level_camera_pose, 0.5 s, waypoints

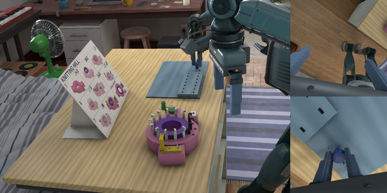R 175 760 1765, 0 100 0, -75 0 66, 24. L 138 413 766, 0 100 0, -11 0 99, 110. Base. Camera 800, -5 46 89, 100 10 0
R544690691500600500425500566024 L535603441500600500489500599110 B500500500

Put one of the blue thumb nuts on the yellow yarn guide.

R542677679499600500413499549019
